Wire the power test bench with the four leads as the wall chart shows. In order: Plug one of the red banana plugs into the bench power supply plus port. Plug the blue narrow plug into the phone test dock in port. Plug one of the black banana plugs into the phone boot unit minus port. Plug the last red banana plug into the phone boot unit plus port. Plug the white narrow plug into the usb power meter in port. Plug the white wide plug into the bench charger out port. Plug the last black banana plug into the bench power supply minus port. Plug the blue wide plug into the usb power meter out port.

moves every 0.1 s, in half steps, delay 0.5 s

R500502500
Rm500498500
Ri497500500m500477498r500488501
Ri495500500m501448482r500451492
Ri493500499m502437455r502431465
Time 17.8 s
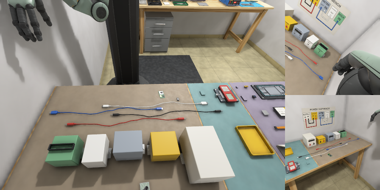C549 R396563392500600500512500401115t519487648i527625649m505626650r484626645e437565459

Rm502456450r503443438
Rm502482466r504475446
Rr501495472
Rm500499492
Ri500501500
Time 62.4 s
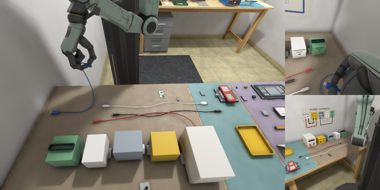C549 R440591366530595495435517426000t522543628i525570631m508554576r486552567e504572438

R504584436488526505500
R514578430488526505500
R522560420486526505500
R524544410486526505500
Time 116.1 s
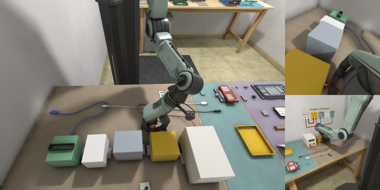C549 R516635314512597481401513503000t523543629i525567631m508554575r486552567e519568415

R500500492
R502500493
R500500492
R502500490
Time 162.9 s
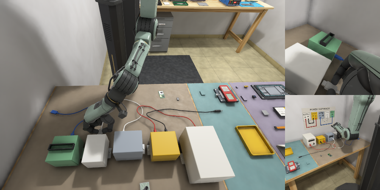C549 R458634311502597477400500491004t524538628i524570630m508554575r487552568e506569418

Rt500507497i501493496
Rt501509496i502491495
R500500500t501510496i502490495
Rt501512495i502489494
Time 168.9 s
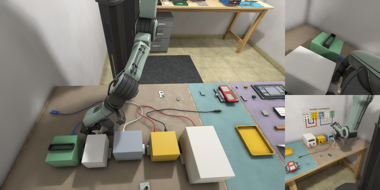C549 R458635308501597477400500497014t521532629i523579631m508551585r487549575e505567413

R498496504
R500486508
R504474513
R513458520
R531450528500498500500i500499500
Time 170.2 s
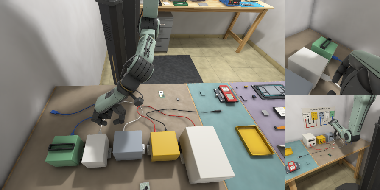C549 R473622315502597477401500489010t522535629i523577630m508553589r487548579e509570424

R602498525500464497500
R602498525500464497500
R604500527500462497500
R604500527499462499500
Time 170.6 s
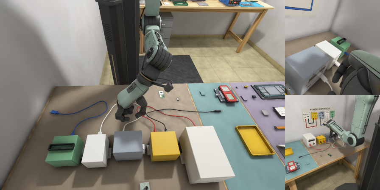C549 R495619320508597478407499462011t522535629i523577631m508552590r487548580e512572436

R602504528499462499500
R604504527500462497500
R605504528500462497500
R604506530500462497500
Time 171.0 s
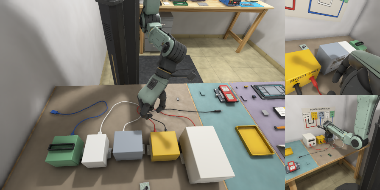C549 R517619325514597482421500439011t523535629i523577631m508552590r487548580e511572444

R602508531500462497500
R602508531501464499500
R604510530501464499500
R604512530500462497500
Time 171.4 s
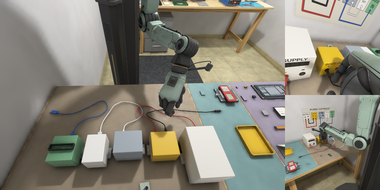C549 R540619331518597486440499420011t523535629i523577631m508552590r487548580e509572448

R604516530500462497500
R598520527500462497500
R585528522500462497500
R566532515500466497500
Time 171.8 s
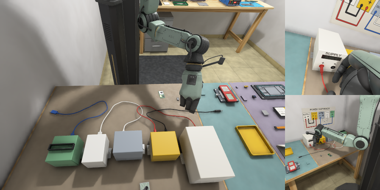C549 R562620337521597491464499407011t523535629i523577631m508552590r487548580e508572447

R541530509500474497500
R522522504500484497500
R510510502500492497500
hold
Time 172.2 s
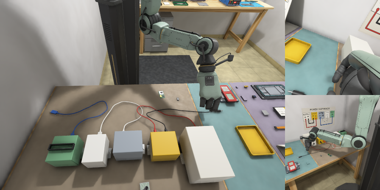C549 R583624343523597498492499400011t523535629i523577631m508552590r487548580e511572443

R500502506500500500500
hold
R500502503
hold
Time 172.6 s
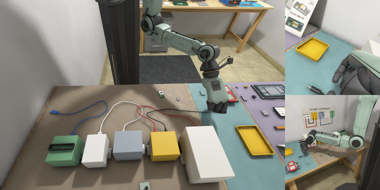C549 R591629344524597502508500400011t523535629i523577631m508552590r487548580e513572440

hold
R503502503
hold
hold
hold
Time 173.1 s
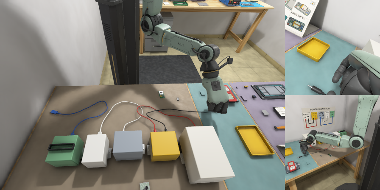C549 R592629344524597502509500400011t523535629i523577631m508552590r487548580e513572440

R514518503
R527534505
R532546506
R531550504
R517540504
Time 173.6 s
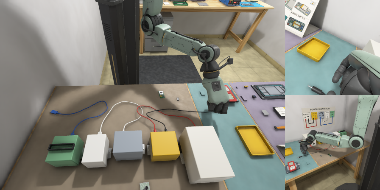C549 R592629344524597502508500400011t523535629i523577631m508552590r487548580e513572440

R504524504
R498512504
hold
hold
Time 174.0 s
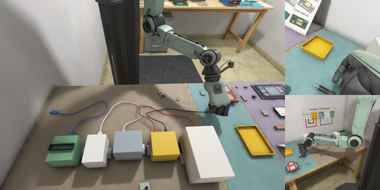C549 R597636344524597502508500400011t523535629i523577631m508552590r487548580e516572438

Rt499503500i500497500
Rt499505500i500495500
hold
R500502503i501495500
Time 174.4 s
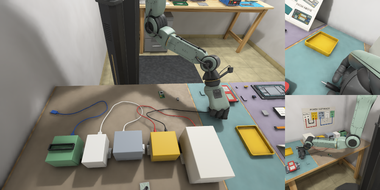C549 R599642345524597502509500400011t523535628i523577630m508552590r487548580e518571436

Ri501495500
Ri501495500
Rt500502500i500495500
Rt500503500i500495500
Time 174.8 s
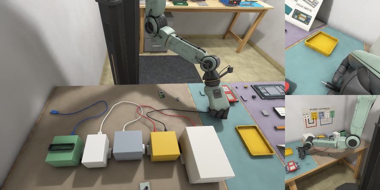C549 R599642345524597502508500400007t522537628i524575631m508552590r487548580e518572436

Rt500499500i500499499
Rt501503499i501497498m500500498r500500498
Rt501506497i501494496m500499496r500500496
Rt501508497i501493496
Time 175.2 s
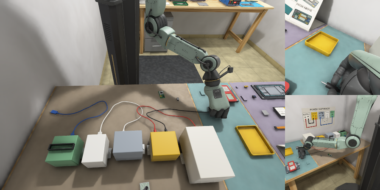C549 R599642345524597502508500400002t522540628i525569631m508552590r487548580e518572436

Rm500500496r500500496
Rt501509497i502493497m500500496r500500497
Rm500500496r500500497
Ri501492496m500500496r500501497
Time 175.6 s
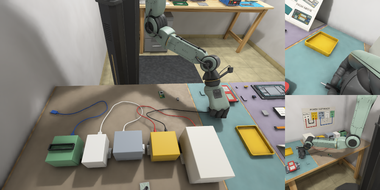C549 R599642345524597502508500400000t522540628i525567630m508552589r487548580e518572436

Rm500500496r500501497
R500498503 B500500500
R500496503m500501497r500501497
R500490503500502500500
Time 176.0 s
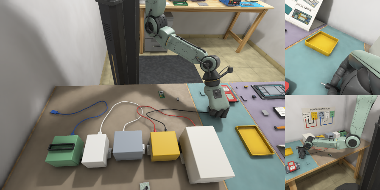C549 R599642345524597502508500400000t522542628i525566630m508552584r487549574e518572436

R498480504500508500500
R500468506500518500500m500501498r500501498
R501460504503528500500
R493456504503534500500
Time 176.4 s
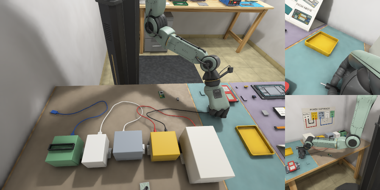C549 R599642345524597502508500400000t522542628i525566630m508552579r487549571e518572436

R477458502503536500500
R463468504503534500500
R452478504504534499500
R446488501504536499500
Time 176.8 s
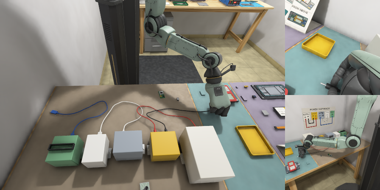C549 R598637345524597500501500400000t522542628i525566630m508553577r487551568e517572436

R445496499503536500500
R445502499504536502500
R445502496503536500500
R444500492503536500500
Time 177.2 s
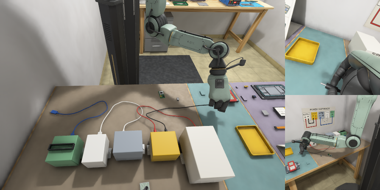C549 R594628344525597496476502403000t522542628i525566630m508554576r487551567e518572437

R445500491503536500500
R448500488501536499500
R448502482501534499500
R448502479503534500500
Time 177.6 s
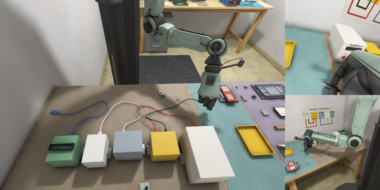C549 R582626344524597492451506413000t522542628i525566630m508554576r487551567e516572438

R450500478503536500500
R451500477501536499500
R453504475501536499500
R456508473500536500500
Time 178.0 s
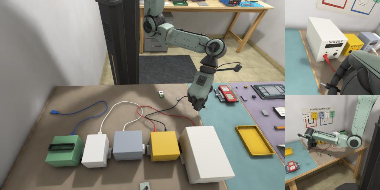C549 R570626341523597488429508430000t522542628i525566630m508554576r487551567e516572438

R459514470499534499500
R470522470500534497500
R485528475501536499500
R498526483500530500500
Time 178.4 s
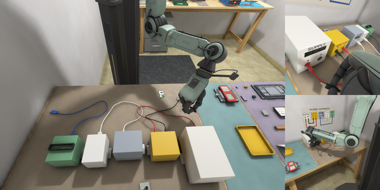C549 R559626335521596484413510452000t522542628i525566630m508554576r487551567e518571434

R502518490500522500500
R500510497500512500500
hold
hold
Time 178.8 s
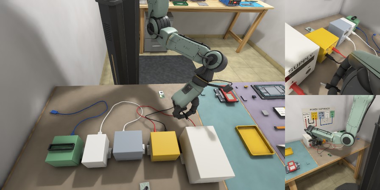C549 R550630328518596479404513476000t522542628i525566630m508554576r487551567e522570427

hold
hold
R502506485501510499500
R503508470504518499500
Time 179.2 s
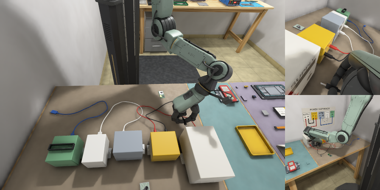C549 R550634325514596477401513494000t522542628i525566630m508554576r487551567e526568420

R503504470504514499500
R501502480
R498500491
hold
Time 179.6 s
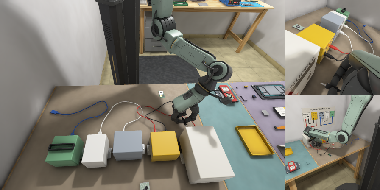C549 R550634324514596477401513495000t522542628i525566630m508554576r487551567e526568420

hold
hold
R501500499
hold
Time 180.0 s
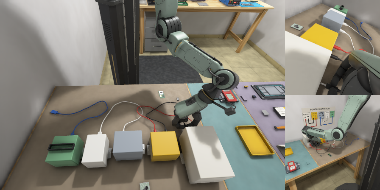C549 R550635318513597478401514503000t522542628i525566630m508554576r487551567e530565411

R500498497
R500500497
R500500497
hold
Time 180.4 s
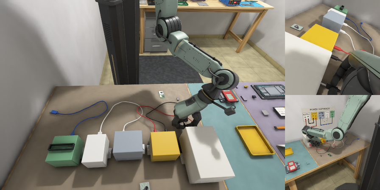C549 R550635318513597478401514503000t522542628i525566630m508554576r487551567e530565411

R500500500
hold
hold
R500498500t502511495i502491495m500500501r500500501
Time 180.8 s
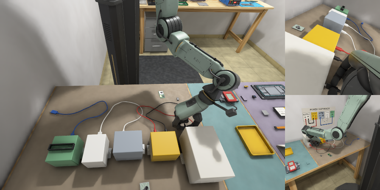C549 R550635317513597478401514503000t522542628i525566630m508554576r487551567e531565410

Rt503517491i503485491
R499500499t503519489i504483489
R499500499t503520489i503481489
R500498497m500500499
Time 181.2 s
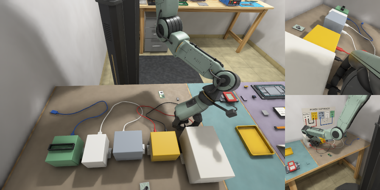C549 R550635316513597478401514503000t522542628i525566630m508554576r487551567e531565409

R500498494
R502500493
R503500492
R503498494
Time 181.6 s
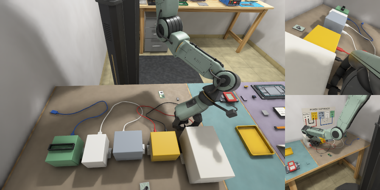C549 R550635316513597478401514503000t521543628i525566630m508554576r487551568e531564409

R503498492
R502498490
R503498489
R505498487
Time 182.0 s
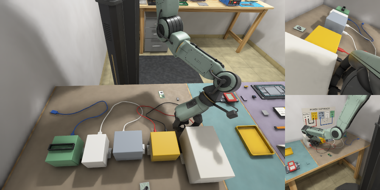C549 R550635315513597478401514503000t521543628i526566631m508554576r487551568e531564408

R505498487
R505498485
R506498483
R505498487
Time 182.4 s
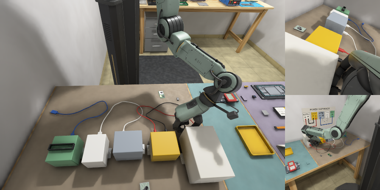C549 R550635314513597478401514503000t520543628i526566631m508554575r487551568e532564407

R505498485
R505498482t506519489i503481488r500501499
R505498482t505518490i503481487
hold
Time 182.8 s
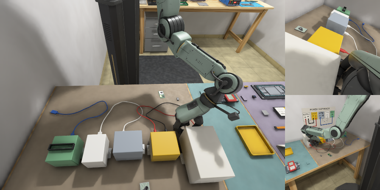C549 R551635313513597478401514503000t520543628i526566631m508554575r487551568e532563406

hold
hold
R505498490
R502498496
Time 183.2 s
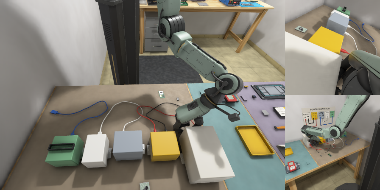C549 R551635313512597478401514504000t519543628i525566631m508554575r487552567e532563405

R501500501
R501500504
R500500506
hold
Rt504517491i503483489
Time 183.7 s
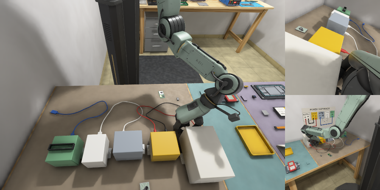C549 R551635313513597478401514503000t519543628i525566631m508554575r487552567e532563405

Rt504513493i502486492m500501499
Rt503509496i501490495r500500499
Rt503508496i501491495
Rt503509495i502490494
R501500507t503512494i503488493m500500501r500500501
R500500508t503514493i503486492
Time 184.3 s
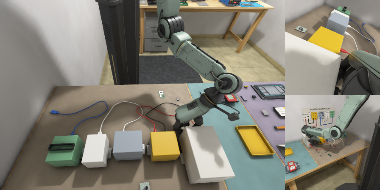C549 R551635313513597478401514503000t520543628i525566631m508554575r487552567e532563407

Rt502512494i499488493
Rt502514493i499486491
Rt503516492i504485490
Rt503518490i504483488
